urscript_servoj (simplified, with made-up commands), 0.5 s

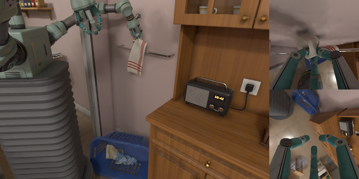R joints 139 41 -94 108 -91 107 -132, 409 -142 1320, 28 19 -94, 95 -22 23, 30, tips 0 -22 146, 20 11 146, -20 11 147. L joints 127 42 -124 71 -120 94 -23, 645 459 1211, 38 37 -85, 90 -35 25, 3, tips 0 11 147, 7 -5 147, -9 -4 147. Torso joints 410. Camera 531 -909 1400, 6 90 -43, 100 -7 0
right: servoj([2.4252, 0.7119, -1.6397, 1.8892, -1.5918, 1.8672, -2.3063])
right: rq_move(202)
right: set_thumb([0.000, -0.022, 0.146])
right: set_index([0.020, 0.011, 0.146])
right: set_middle([-0.020, 0.011, 0.147])
left: servoj([2.2091, 0.7412, -2.1643, 1.2337, -2.1030, 1.6370, -0.3934])
left: rq_move(249)
left: set_thumb([0.000, 0.011, 0.147])
left: set_index([0.007, -0.005, 0.147])
left: set_middle([-0.009, -0.004, 0.147])
set_torso([0.410])

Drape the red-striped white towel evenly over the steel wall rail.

right: set_thumb([0.000, -0.023, 0.146])
left: servoj([2.1922, 0.7581, -2.1620, 1.2725, -2.1170, 1.6200, -0.3535])
left: rq_move(226)
left: set_thumb([0.000, -0.010, 0.135])
left: set_index([-0.017, 0.010, 0.128])
left: set_middle([0.016, 0.010, 0.128])
